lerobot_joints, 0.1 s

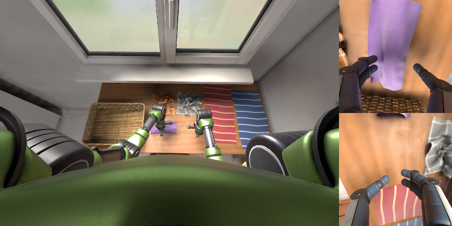R joints -5 -17 99 2 -110 5, 320 -200 101, 21 0 -98, 98 0 21, 24, tips 0 -21 146, 12 20 147, -12 20 147. L joints -26 2 70 18 -107 28, 337 61 47, 0 0 -100, -100 -5 0, 78, tips 0 48 146, 12 -47 147, -12 -47 147. Torso joints 798. Base. Head 0 69. Camera 88 -1 1027, 36 0 -93, 0 -100 0
{"right_j1.pos": -4.7, "right_j2.pos": -16.9, "right_j3.pos": 98.8, "right_j4.pos": 2.2, "right_j5.pos": -109.5, "right_j6.pos": 4.9, "right_grip.pos": 19, "right_thumb_x.pos": 0.0, "right_thumb_y.pos": -21.5, "right_thumb_z.pos": 146.0, "right_index_x.pos": 11.5, "right_index_y.pos": 20.3, "right_index_z.pos": 147.0, "right_middle_x.pos": -11.5, "right_middle_y.pos": 19.7, "right_middle_z.pos": 146.7, "left_j1.pos": -25.6, "left_j2.pos": 1.7, "left_j3.pos": 69.6, "left_j4.pos": 18.5, "left_j5.pos": -106.7, "left_j6.pos": 27.9, "left_grip.pos": 62, "left_thumb_x.pos": 0.0, "left_thumb_y.pos": 48.2, "left_thumb_z.pos": 145.7, "left_index_x.pos": 11.5, "left_index_y.pos": -46.7, "left_index_z.pos": 146.6, "left_middle_x.pos": -11.5, "left_middle_y.pos": -46.7, "left_middle_z.pos": 146.5, "t1.pos": 797.6, "forward.pos": 0.0, "left.pos": 0.0, "turn_left.pos": 0.0, "pan.pos": 0.0, "tilt.pos": 68.7}

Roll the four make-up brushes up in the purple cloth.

{"right_j1.pos": -4.8, "right_j2.pos": -16.9, "right_j3.pos": 98.8, "right_j4.pos": 2.2, "right_j5.pos": -109.5, "right_j6.pos": 5.0, "right_grip.pos": 20, "right_thumb_x.pos": 0.0, "right_thumb_y.pos": -21.3, "right_thumb_z.pos": 146.0, "right_index_x.pos": 11.5, "right_index_y.pos": 20.2, "right_index_z.pos": 147.0, "right_middle_x.pos": -11.5, "right_middle_y.pos": 19.7, "right_middle_z.pos": 146.4, "left_j1.pos": -25.6, "left_j2.pos": 2.2, "left_j3.pos": 68.2, "left_j4.pos": 18.4, "left_j5.pos": -105.9, "left_j6.pos": 27.6, "left_grip.pos": 54, "left_thumb_x.pos": 0.0, "left_thumb_y.pos": 43.2, "left_thumb_z.pos": 145.6, "left_index_x.pos": 11.5, "left_index_y.pos": -41.7, "left_index_z.pos": 146.6, "left_middle_x.pos": -11.5, "left_middle_y.pos": -41.7, "left_middle_z.pos": 146.5, "t1.pos": 797.6, "forward.pos": 0.1, "left.pos": 0.0, "turn_left.pos": 0.0, "pan.pos": -0.1, "tilt.pos": 68.7}
